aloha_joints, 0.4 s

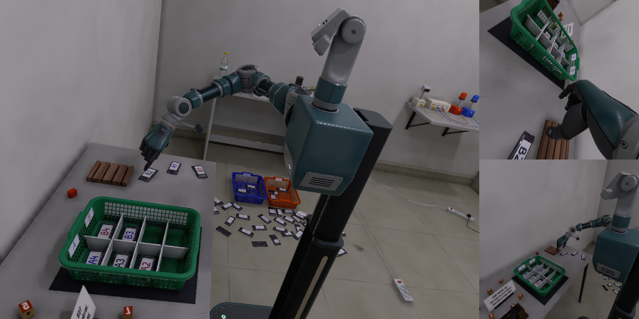R joints 82 68 -101 106 98 -35 -54, 521 -204 131, 29 -7 -95, 22 98 -1, 46, tips 16 5 125, 15 88 126, 6 44 75, -10 40 66, -22 39 60. Torso joints 766. Base. Camera 371 823 784, -13 -86 -49, -98 4 21
[1.423, 1.178, -1.760, 1.849, 1.717, -0.618, -0.945, 0.48, 0.016, 0.005, 0.125, 0.015, 0.088, 0.126, 0.006, 0.044, 0.075, -0.010, 0.040, 0.066, -0.022, 0.039, 0.060, 0.766, 0.000, 0.000, 0.000]

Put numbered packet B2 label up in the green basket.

[1.285, 1.231, -1.680, 1.641, 1.972, -0.633, -1.316, 0.48, 0.015, 0.005, 0.125, 0.015, 0.089, 0.126, 0.006, 0.044, 0.075, -0.010, 0.041, 0.066, -0.021, 0.039, 0.060, 0.766, 0.000, 0.000, 0.000]
